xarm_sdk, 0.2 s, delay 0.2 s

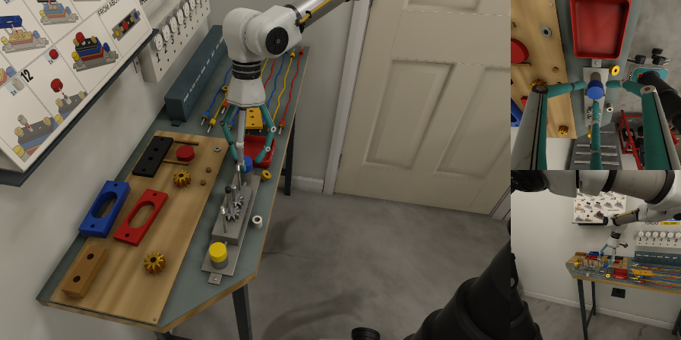R 481 -280 69, 0 26 -97, -89 44 12, 47, tips 0 -30 199, 26 15 199, -26 15 199. Base. Camera 314 303 663, 17 -67 -72, -98 -21 -3
arm.set_servo_cartesian([480.7, -279.6, 68.7, 172.8, 13.3, -118.0])
arm.set_gripper_position(226)
arm.move_thumb(0.0, -29.8, 199.3)
arm.move_index(25.6, 14.8, 199.3)
arm.move_middle(-25.8, 14.9, 199.2)
base.move(0.0, 0.0, 0.0)

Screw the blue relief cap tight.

arm.set_servo_cartesian([481.2, -279.9, 63.9, 187.7, 12.6, -58.0])
arm.set_gripper_position(227)
arm.move_index(25.8, 14.9, 198.9)
arm.move_middle(-25.7, 15.0, 199.3)
base.move(0.0, 0.1, 0.0)
